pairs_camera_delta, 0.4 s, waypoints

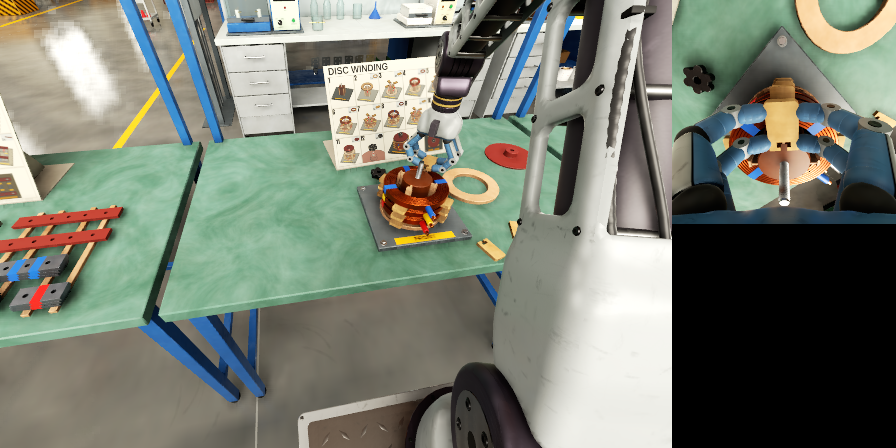R 238 -150 708, 0 70 72, 82 41 -40, 27, tips 19 -23 129, 18 19 129, -18 20 130, -18 -22 130. Base. Camera 1374, 0 -69 -72

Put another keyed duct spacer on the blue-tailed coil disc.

position x=+1 y=+4 z=+4 rotation rx=+0.0 ry=+1.3 rz=+1.5 grip=-15 thumb thumb_x=+0 thumb_y=+8 thumb_z=-4 index index_x=+0 index_y=-14 index_z=-7 middle middle_x=+0 middle_y=-15 middle_z=-8 ring ring_x=+0 ring_y=+17 ring_z=-8 | base forward=+0 left=-1 turn_left=+0.0
